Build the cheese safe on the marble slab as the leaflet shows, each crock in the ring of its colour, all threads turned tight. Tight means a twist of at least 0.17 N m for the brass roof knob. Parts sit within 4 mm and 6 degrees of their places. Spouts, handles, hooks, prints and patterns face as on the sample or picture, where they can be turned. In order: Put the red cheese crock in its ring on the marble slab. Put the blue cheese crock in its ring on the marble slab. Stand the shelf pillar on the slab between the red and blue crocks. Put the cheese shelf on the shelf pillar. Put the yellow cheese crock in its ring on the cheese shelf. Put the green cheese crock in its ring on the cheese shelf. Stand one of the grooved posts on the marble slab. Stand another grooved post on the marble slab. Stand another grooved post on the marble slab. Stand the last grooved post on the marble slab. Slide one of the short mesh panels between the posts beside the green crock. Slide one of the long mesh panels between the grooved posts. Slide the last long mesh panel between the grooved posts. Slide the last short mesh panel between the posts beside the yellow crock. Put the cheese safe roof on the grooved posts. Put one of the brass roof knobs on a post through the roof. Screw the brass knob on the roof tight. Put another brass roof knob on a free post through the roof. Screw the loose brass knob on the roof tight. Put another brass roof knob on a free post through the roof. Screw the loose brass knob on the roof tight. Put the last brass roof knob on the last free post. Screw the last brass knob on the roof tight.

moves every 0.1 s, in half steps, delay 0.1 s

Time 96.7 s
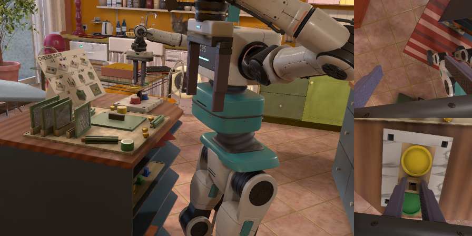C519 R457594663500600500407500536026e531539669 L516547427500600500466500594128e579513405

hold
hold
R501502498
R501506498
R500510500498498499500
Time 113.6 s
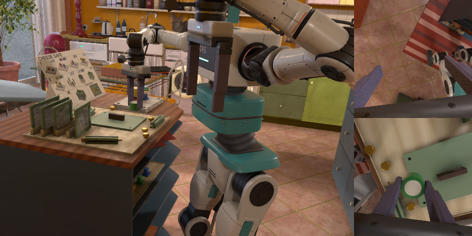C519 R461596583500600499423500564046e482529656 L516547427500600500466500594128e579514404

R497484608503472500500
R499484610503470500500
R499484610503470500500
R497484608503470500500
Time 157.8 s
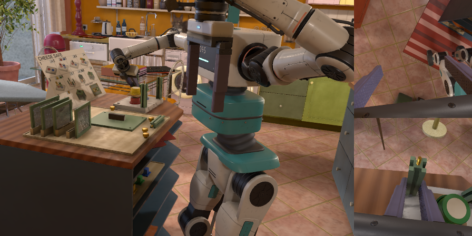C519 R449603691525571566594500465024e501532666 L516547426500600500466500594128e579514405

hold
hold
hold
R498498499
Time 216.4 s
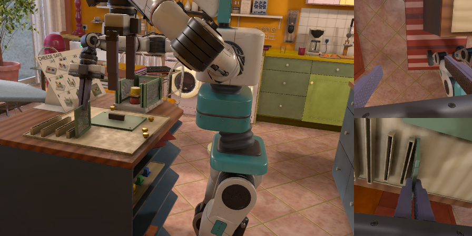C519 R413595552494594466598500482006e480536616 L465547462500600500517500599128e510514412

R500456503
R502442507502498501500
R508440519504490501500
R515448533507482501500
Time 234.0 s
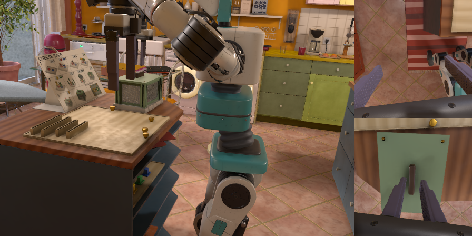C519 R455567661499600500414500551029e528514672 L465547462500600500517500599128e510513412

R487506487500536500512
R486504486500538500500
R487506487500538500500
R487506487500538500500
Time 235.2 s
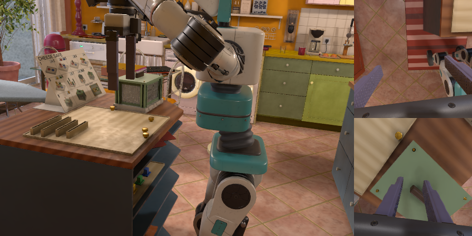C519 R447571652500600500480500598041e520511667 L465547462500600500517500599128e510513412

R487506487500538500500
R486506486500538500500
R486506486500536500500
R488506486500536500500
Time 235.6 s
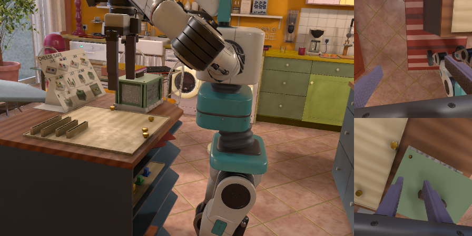C519 R443572649500600500513500599041e516510665 L465547462500600500517500599128e510513412

R490506487500538500500
R487504487500538500500
R486504486500536500500
R487506487500536500500
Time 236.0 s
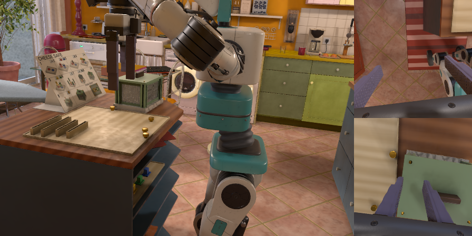C519 R441573646500600500541500591041e513510663 L465547462500600500517500599128e510513412

R488506486502538501500
R487504487502538501500
R487504487500538500500
R487506487500538500500
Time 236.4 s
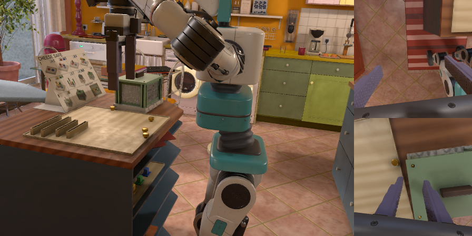C519 R438574643500600501565500576041e511510660 L465547462500600500517500599128e510513412

R487506487500536500500e492492488
R488504486500536500500
R487504484500538500500
R487506487500538500500
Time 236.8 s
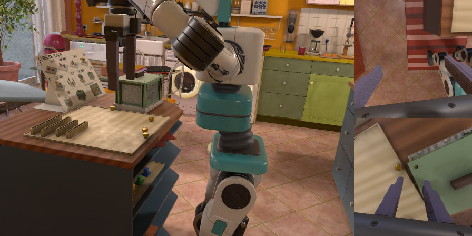C519 R436575640500600501582500557041e508509658 L465547462500600500517500599128e510513412

R487506487499536502500
R487504487499536502500
R487504487500538500500
R487506487500538500500
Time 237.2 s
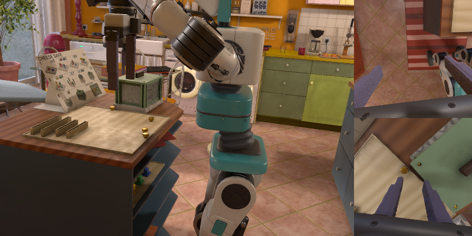C519 R432576637500600500596500527041e505508655 L465547462500600500517500599128e510513412

R487506487500536500500
R488506486500536500500
R488506486500538500500
R487510487500536500500
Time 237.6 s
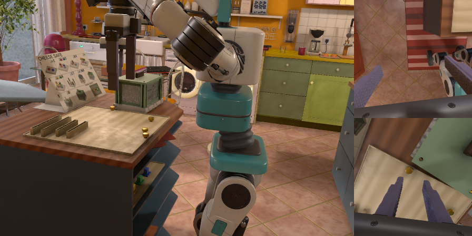C519 R430578634500600500600500498041e502509652 L465547462500600500517500599128e510513412

R488518490500530500500
R492536491500522500500
R495554493500516500500
R497572497
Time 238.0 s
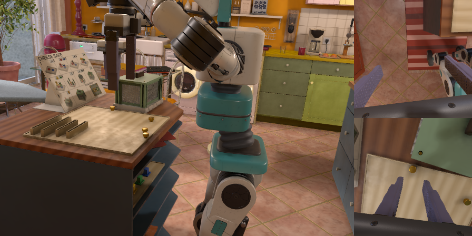C519 R427584632500600500597500477041e499512651 L465547462500600500517500599128e510513412

R500582500e493528502
R500582500
R500570500
R500552500
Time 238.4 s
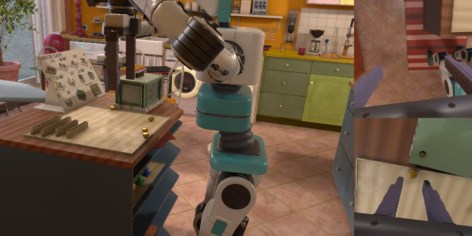C519 R427601631501600500597499475041e497518651 L465547462500600500517500599128e510513412

R500532500
R500514500
hold
hold
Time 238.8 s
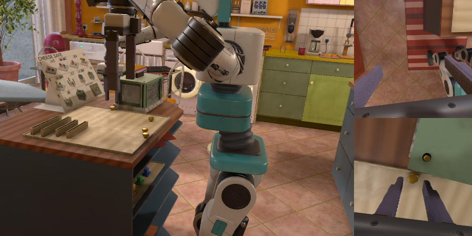C519 R427607631500600500597500476041e497520651 L465547462500600500517500599128e510513412

R500504503
R500510503
R500522503499502502500
R499530502
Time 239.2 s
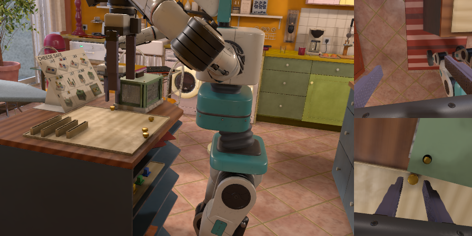C519 R427610632500600500597500475041e497522651 L465547462500600500517500599128e510513412

R500536500500500500500
R500536500
R500528500
R500516500
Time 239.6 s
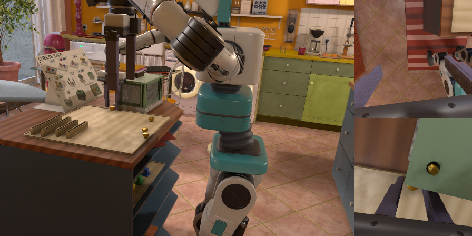C519 R427617632500600500597500475041e496525651 L465547462500600500517500599128e510513412

R500506500
hold
hold
R500500500500500500474
hold
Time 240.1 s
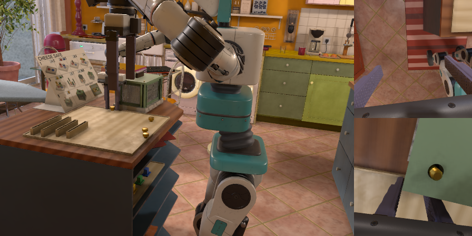C519 R427618632500600500597500475041e496526650 L465547462500600500517500599128e510513412

hold
hold
hold
hold
R500486500
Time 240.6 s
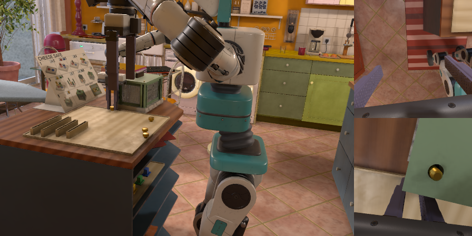C519 R427618632500600500597500475024e496526650 L465547462500600500517500599128e510513412

R500468500
R500442500
R500420500
R500402500
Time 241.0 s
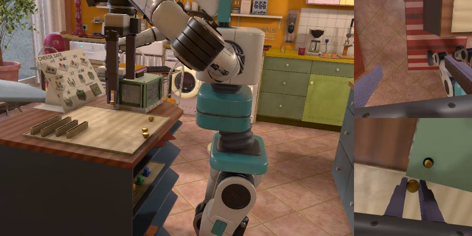C519 R427609632499600500597500475024e497522651 L465547462500600500517500599128e510513412

R501394498
R503398500500498500500
R503410503501494498500e506460492
R508432506501484498500e508468496
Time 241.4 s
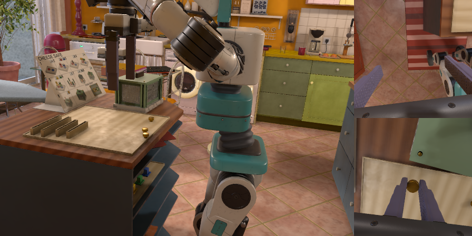C519 R428584632500600500597500477024e500511651 L465547462500600500517500599128e510513412

R510456510501476498500e512478502
R513476513501470498500
R516488515501466498500
R519494515500464500500
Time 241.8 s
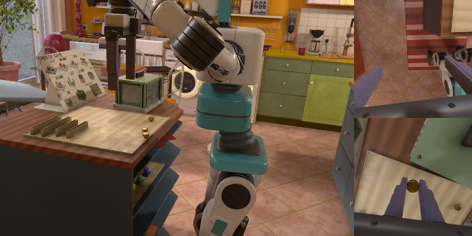C519 R431577635500600501600500499024e503508653 L465547462500600500517500599128e510513412

R519494515501462498500
R517494517503462500500
R517494517503464500500
R517492517501464498500
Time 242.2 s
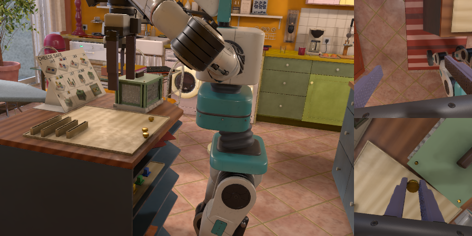C519 R434576638500600502597499525024e506508656 L465547462500600500517500599128e510513412

R516492515501462498500
R517494514501462498500
R519494515501464498500
R517494517501464498500
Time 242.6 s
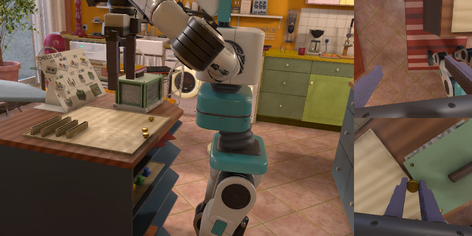C519 R439574642500600504584498554024e511508660 L465547462500600500517500599128e510513412

R517494517501464498500
R519494515501464498500
R517492514501462498500
R519492515501462498500
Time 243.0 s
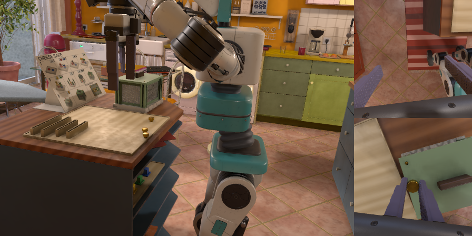C519 R442573645500600505565497576024e515509663 L465547462500600500517500599128e510513412

R519494515501464498500
R517494517500464497500
R516494515500462497500e517496508
R516494515501462498500
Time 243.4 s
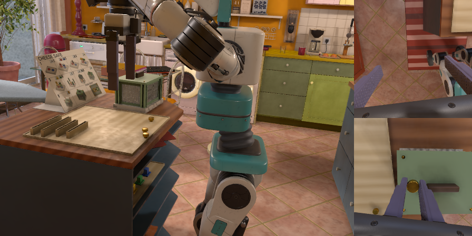C519 R446572649500600505540496591024e519509666 L465547462500600500517500599128e510513412

R519494515501464498500
R519494515500464497500
R517492514500462497500
R517492514500462497500
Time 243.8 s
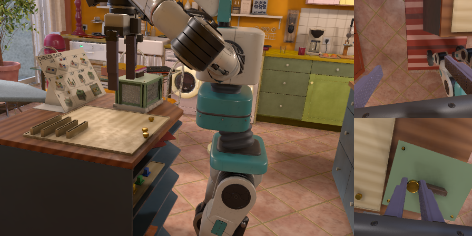C519 R450570652500600505512495599024e523510668 L465547462500600500517500599128e510513412

R519494515501464498500
R517494517501464498500
R516494515500462497500
R517494514500464497500
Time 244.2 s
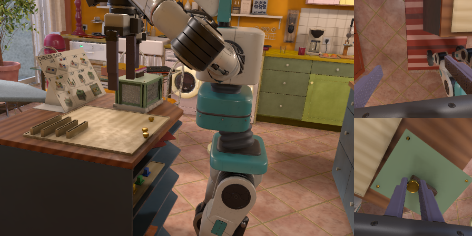C519 R454569656500600505483495598024e527511670 L465547462500600500517500599128e510513412

R517494514500464497500
R517492517500462497500
R517492517500462497500
R517494514500464497500
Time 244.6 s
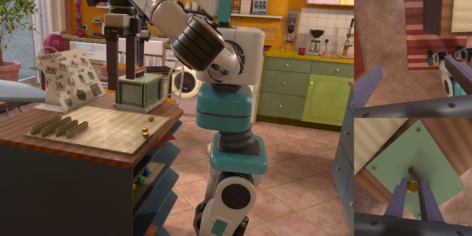C519 R458567659500600505456496589024e530512672 L465547462500600500517500599128e510513412

R517494514500464497500e516498505
R517494514501462498500
R517494514500462497500
R519494515500464497500
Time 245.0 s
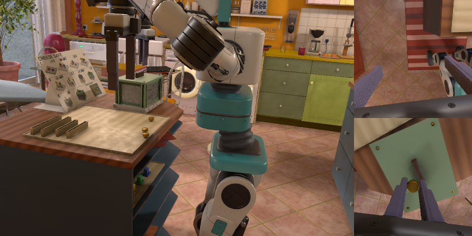C519 R462566662500600505432496573024e534513673 L465547462500600500517500599128e510513412

R517494514500464497500
R517494514498462499500
R516494515498462499500
R517494517500464497500
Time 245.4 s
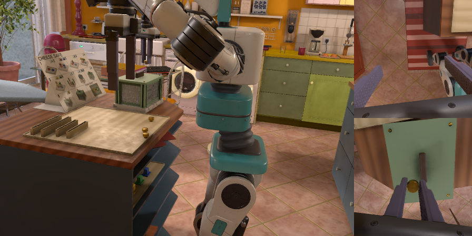C519 R466565665500600504414498550024e538515675 L465547462500600500517500599128e510513412

R517492514500464497500
R517492514498462499500
R517494514500462497500
R516494515500464497500
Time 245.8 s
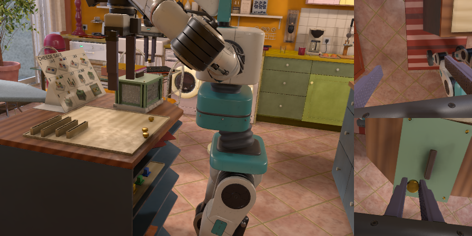C519 R469563668500600503404499527024e541516676 L465547462500600500517500599128e510513412

R516494515498464499500
R517494514498462499500
R517494514500462500500
R517494514500464500500e519500502
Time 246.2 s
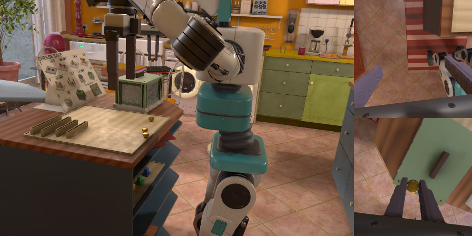C519 R473562671500600503400500498024e544517677 L465547462500600500517500599128e510513412

R517492514498464499500
R517492514498462499500
R517494514498462499500
R517494514498464499500
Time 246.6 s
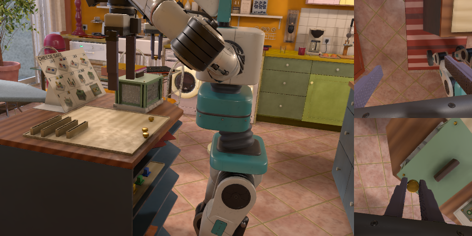C519 R477560675500600502406500466024e548519677 L465547462500600500517500599128e510513412

R517496514498464499500
R516500513498464499500
R514508511500468500500
R511528509500476500500
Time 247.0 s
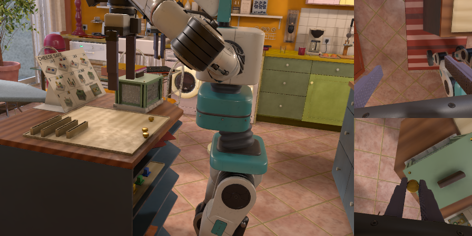C519 R480560677500600500417500445024e550520678 L465547462500600500517500599128e510513412

R508548506500484500500
R503562505
R499564502
R500550500500500500500
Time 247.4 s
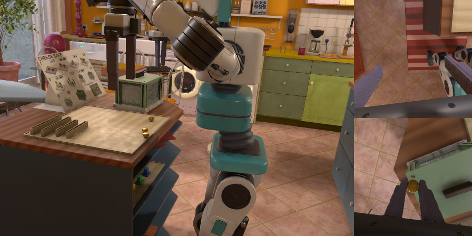C519 R482573679500600500422500437024e554525679 L465547462500600500517500599128e510513412

R501530498
R501514498
R500504500
hold
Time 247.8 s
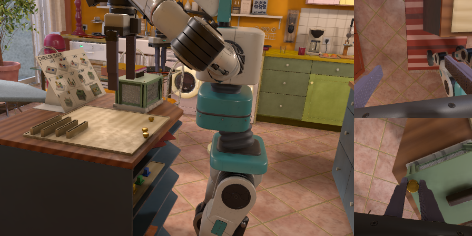C519 R482578679500600500422500437024e555526679 L465547462500600500517500599128e510513412

hold
R500504500
R500508500
R500512500
R500514500
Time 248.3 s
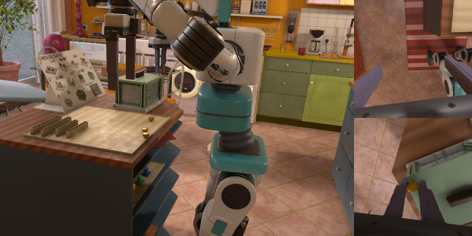C519 R482579679500600500422500437024e556527679 L465547462500600500517500599128e510513412

R502512501
R502508501499502502500
R502506501500522500500
R499506502500546500500
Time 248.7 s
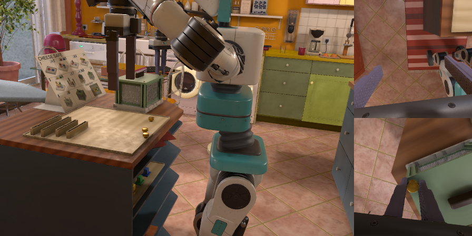C519 R482581679499600500418500442024e556527679 L466547462500600500517500599128e510513412

R499506502500574500500
R500506500500598500500
R502506501500608500500
R502506501500608500500e501498498
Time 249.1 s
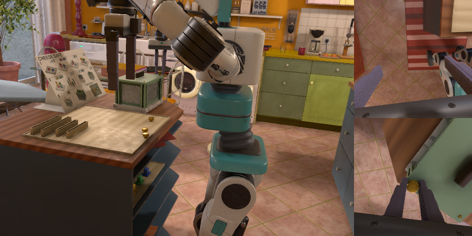C519 R482581679500600501400500506024e556527679 L465547462500600500517500599128e510513412

R502506501499608502500
R502506501499610502500
R502506501498610499500
R502506501498610499500
